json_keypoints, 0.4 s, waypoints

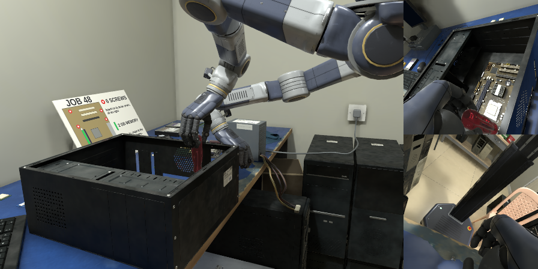R 483 -74 51, 0 0 -100, -100 2 0, 8, tips 18 31 106, 18 64 108, 6 44 74, -10 41 66, -21 39 60. L 512 116 187, 3 -8 -100, -50 -86 5, 24, tips 15 -28 124, 22 -67 125, 5 -66 125, -13 -62 121, -28 -64 109. Base. Camera 33 822 411, 53 -81 -24, -84 -55 -2
{"right": {"points": [482.5, -73.9, 170.8, 496.6, -74.1, 50.8, 468.6, -73.5, 50.8], "thumb": [17.9, 30.5, 106.4], "index": [17.8, 63.6, 107.7], "middle": [6.4, 43.6, 73.8], "ring": [-10.2, 40.7, 65.8], "little": [-21.3, 38.6, 59.9]}, "left": {"points": [508.4, 125.1, 306.6, 501.2, 97.1, 188.1, 523.1, 135.0, 185.9], "thumb": [15.3, -28.0, 124.1], "index": [21.7, -67.4, 125.1], "middle": [4.7, -66.3, 124.6], "ring": [-12.9, -61.9, 121.4], "little": [-27.5, -63.7, 108.8]}, "base": [0.0, 0.0, 0.000]}

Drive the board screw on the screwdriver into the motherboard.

{"right": {"points": [482.9, -73.9, 170.7, 497.3, -74.1, 50.7, 468.7, -73.5, 50.7], "thumb": [18.0, 29.7, 106.5], "index": [18.4, 63.3, 107.6], "middle": [6.3, 44.0, 73.7], "ring": [-10.2, 40.6, 65.5], "little": [-20.7, 38.7, 59.3]}, "left": {"points": [510.3, 127.8, 305.8, 498.4, 112.9, 186.5, 525.2, 122.7, 186.0], "thumb": [17.7, -57.1, 113.1], "index": [20.2, -45.9, 117.2], "middle": [5.1, -58.2, 121.6]}}
